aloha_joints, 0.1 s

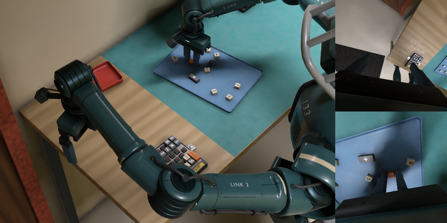R joints 90 35 -107 71 -84 74 -47, 563 -245 18, 0 0 -100, 99 -14 0, 23. L joints 120 43 -103 64 -73 106 -159, 536 339 307, 0 0 -100, 0 -100 0, 110. Torso joints 387. Base. Camera 0 896 1340, 31 -54 -78, -88 -48 -2
[2.091, 0.745, -1.805, 1.120, -1.282, 1.847, -2.770, 1.00, 1.576, 0.618, -1.873, 1.237, -1.461, 1.289, -0.824, 0.21, 0.387, 0.000, 0.000, 0.000]

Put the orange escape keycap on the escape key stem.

[2.089, 0.746, -1.805, 1.122, -1.282, 1.845, -2.769, 1.00, 1.565, 0.619, -1.865, 1.235, -1.470, 1.287, -0.823, 0.21, 0.388, 0.000, 0.000, 0.000]
